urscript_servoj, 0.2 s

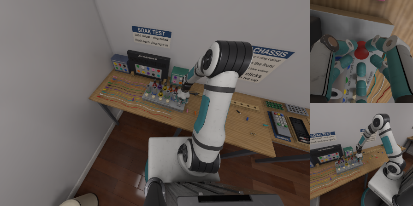R joints 7 32 116 1 33 -123, 525 -53 99, 0 1 -100, -42 91 1, 32, tips 0 -24 147, 23 -7 146, 14 19 146, -14 19 146, -23 -8 146. Torso joints 724. Base. Camera 12 185 857, 55 -1 -84, -2 -100 0
servoj([0.1189, 0.5539, 2.0215, 0.0127, 0.5704, -2.1385])
rq_move(203)
set_thumb([0.000, -0.024, 0.147])
set_index([0.023, -0.007, 0.146])
set_middle([0.014, 0.019, 0.146])
set_ring([-0.014, 0.019, 0.146])
set_little([-0.023, -0.008, 0.146])
set_torso([0.724])
set_base([0.000, 0.000, 0.0000])

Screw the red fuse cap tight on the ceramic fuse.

servoj([0.1171, 0.5808, 2.0177, 0.0107, 0.5485, -2.2399])
set_thumb([0.000, -0.025, 0.146])
set_index([0.024, -0.008, 0.147])
set_ring([-0.014, 0.020, 0.146])
set_base([0.000, 0.000, 0.0001])
